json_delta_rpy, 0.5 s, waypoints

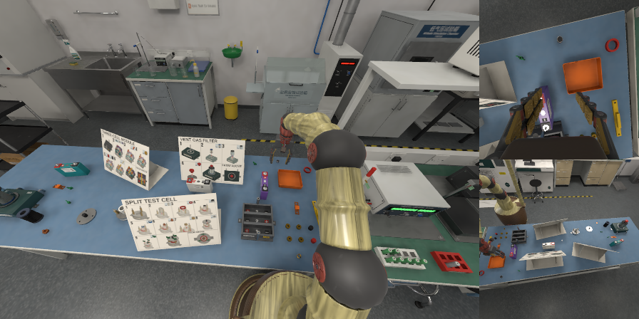R 718 120 204, 0 -1 -100, -2 -100 1, 74. Base. Camera 57 210 918, 64 15 -75, 22 -97 0

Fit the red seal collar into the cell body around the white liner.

{"arm": {"position": {"x": 100.4, "y": -146.3, "z": -70.8}, "rotation": {"roll": 0.1, "pitch": -0.1, "yaw": 0.5}}}
